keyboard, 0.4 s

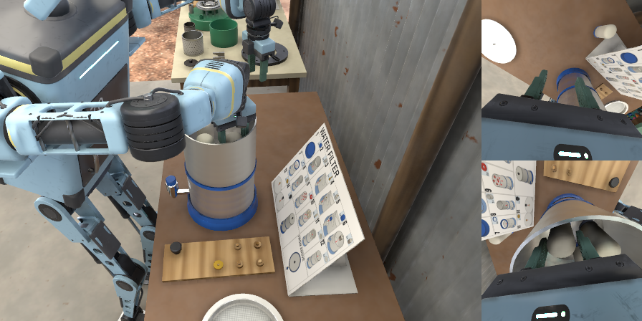R -26 660 757, -1 100 1, -88 0 -48, 54. L 47 600 1020, 0 100 0, 51 0 -86, 55. Base. Camera 962, -1 69 72, 100 1 0

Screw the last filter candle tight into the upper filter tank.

R> r62 s3 q1 L> d38 f28 s15 q13 z16
